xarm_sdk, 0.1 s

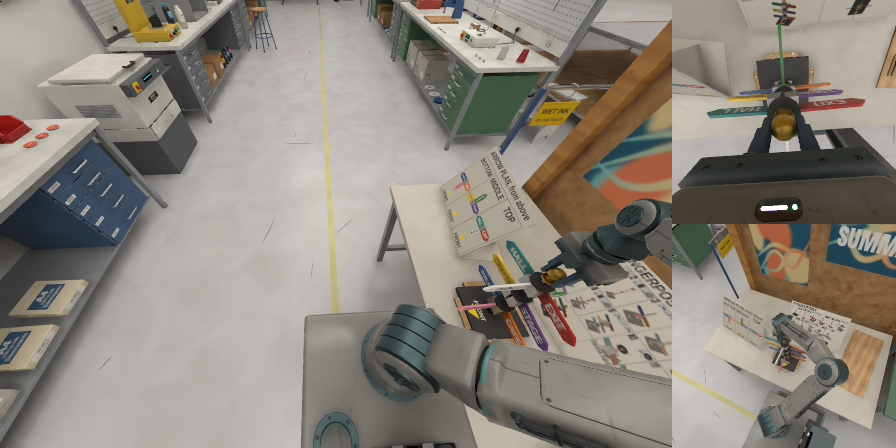R 204 -415 305, 1 1 -100, -100 -1 -1, 33. Base. Camera -2 145 834, 60 -3 -80, -6 -100 0
arm.set_servo_cartesian([204.0, -415.0, 305.0, -179.7, 0.8, -89.7])
arm.set_gripper_position(256)
base.move(0.0, 0.0, 0.0)

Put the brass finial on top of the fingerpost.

arm.set_servo_cartesian([204.2, -414.9, 301.4, -179.7, 0.7, -89.7])
arm.set_gripper_position(179)
